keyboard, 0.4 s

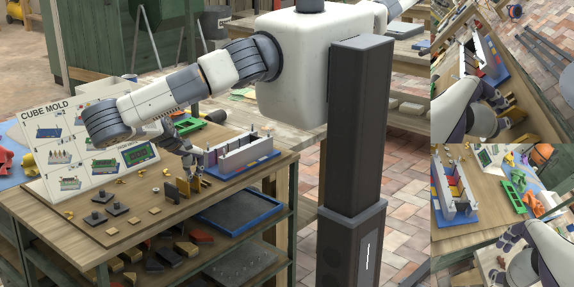R 276 660 1899, 0 100 0, -99 0 11, 36, tips 15 22 124, 24 72 125, 6 73 125, -10 40 66, -21 39 60. L -100 802 1526, 0 100 0, -73 0 -69, 3, tips 15 -36 125, 24 -55 126, 7 -55 126, -9 -40 66, -21 -39 59. Base. Camera 861, -2 41 91, 100 4 0

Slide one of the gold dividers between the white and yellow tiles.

R> x1 L> r6 x3 thumb 1 -8 -3 index -1 4 -2 middle 0 4 -2 ring -1 -1 -4 little 1 0 -3
